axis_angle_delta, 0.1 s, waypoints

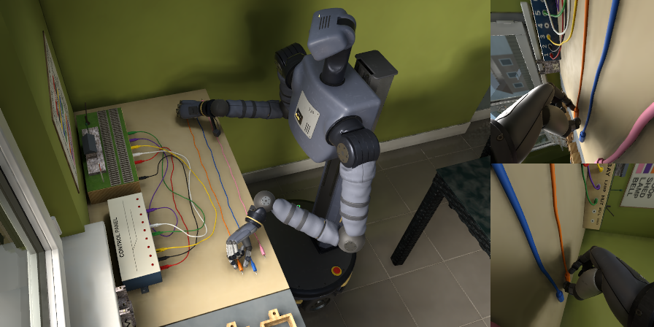R 402 -485 14, -3 -80 -59, 100 -7 5, 9, tips 16 30 125, 16 64 126, 6 44 74, -10 40 66, -22 39 59. L 455 274 13, 16 78 -60, -98 17 -5, 7, tips 15 -31 124, 15 -63 125, 7 -43 74, -10 -40 66, -21 -39 59. Base. Camera 798 962 1413, -29 -59 -76, -92 38 5

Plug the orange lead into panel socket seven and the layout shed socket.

right position: 0.1 0.1 -0.5; rotation: -0.99 -0.17 0.00 1.8; gripper: 0.9; thumb: 0.0 0.0 0.0; index: 0.0 0.0 0.0; middle: 0.0 0.0 0.0; ring: 0.0 0.0 0.0; little: 0.0 0.0 0.0
left position: -0.1 0.0 -0.5; rotation: 1.00 -0.09 0.00 1.6; gripper: 0.7; thumb: 0.0 0.0 0.0; index: 0.1 0.0 0.0; middle: 0.0 0.0 0.0; ring: 0.0 0.0 0.0; little: 0.0 0.0 0.0
base: 0.0 0.0 0.0
